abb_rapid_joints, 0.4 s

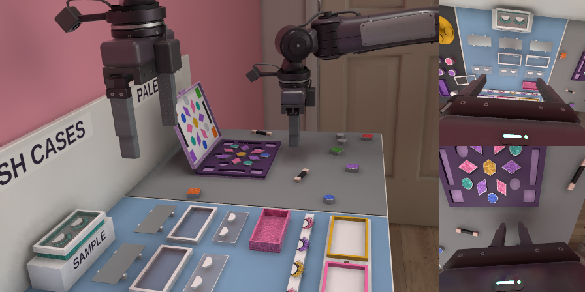R joints -17 -1 12 103 -34 -85 17, 354 -254 39, 0 0 -100, 9 -100 0, 26. L joints 93 43 -112 100 -70 -1 146, 469 202 208, 0 0 -100, 0 -100 0, 110. Torso joints 885. Base. Camera 212 715 391, 29 -89 -35, -96 -29 -7
T_ROB_R: MoveAbsJ [-16.6,-0.8,11.6,102.7,-33.5,-85.2,16.9], vmax, fine, tool0;
T_ROB_R: g_MoveTo 25.8;
T_ROB_L: MoveAbsJ [93.2,42.8,-112.1,99.8,-69.9,-1.0,146.4], vmax, fine, tool0;
T_ROB_L: g_MoveTo 110.0;
Set_torso [885.4];
Set_base [0.0,0.0,0.0];

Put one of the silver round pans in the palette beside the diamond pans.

T_ROB_R: MoveAbsJ [-25.2,-7.5,30.6,109.9,-50.2,-81.6,6.9], vmax, fine, tool0;
T_ROB_R: g_MoveTo 30.8;
T_ROB_L: MoveAbsJ [93.2,42.6,-112.1,99.5,-69.9,-0.9,146.3], vmax, fine, tool0;
Set_base [-0.1,-0.1,0.0];
